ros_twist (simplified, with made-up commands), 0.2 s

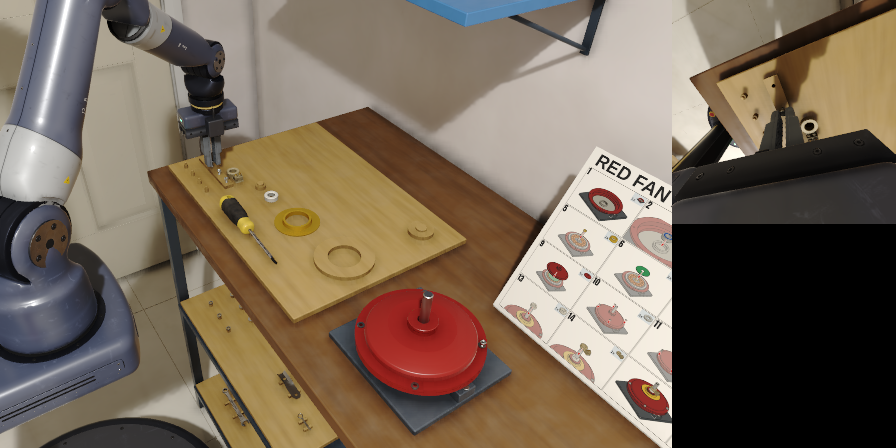R 462 274 41, -1 0 -100, 100 -7 -1, 8. Base. Camera 52 -738 715, 46 63 -62, 82 -57 3

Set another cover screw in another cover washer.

twist: {linear: {x: -0.001, y: -0.076, z: 0.077}, angular: {x: 0.01, y: -0.03, z: -0.04}}
gripper: {position: 0.000}
cmd_vel: {linear: {x: 0.000, y: 0.000}, angular: {z: 0.00}}
